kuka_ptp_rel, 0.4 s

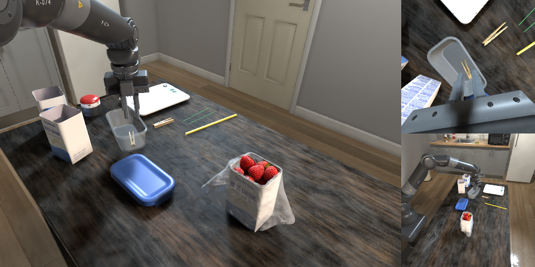R joints 49 39 -5 76 3 65 -20, 463 -532 86, 0 0 -100, -57 -82 0, 19. Camera -142 -191 483, 57 -59 -57, -71 -70 2

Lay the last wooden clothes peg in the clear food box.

PTP_REL {A1 -0.25, A2 5.65, A3 -5.43, A4 -9.92, A5 4.30, A6 4.63, A7 20.12}
GRIP(39.9)
